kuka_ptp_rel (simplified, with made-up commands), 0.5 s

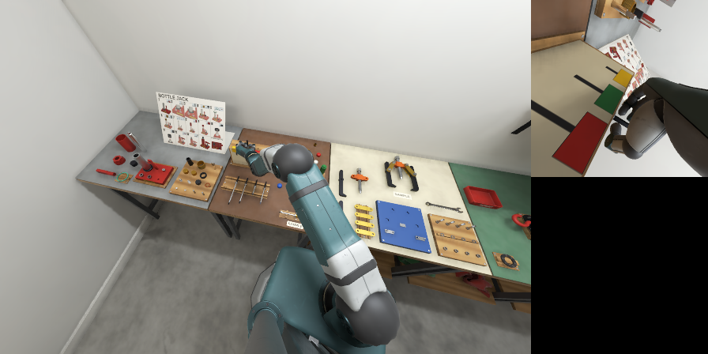R joints -50 65 84 -47 -81, 567 564 153, 94 21 -26, -22 98 -1, 9, tips 18 30 106, 18 64 108, 7 44 74. Torso joints 721. Base. Head 25 58. Camera 3 202 859, 49 22 -84, 42 -91 0

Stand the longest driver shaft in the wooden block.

PTP_REL {A1 -3.82, A2 -9.58, A3 11.26, A4 8.64, A5 5.85}
GRIP(8.4)
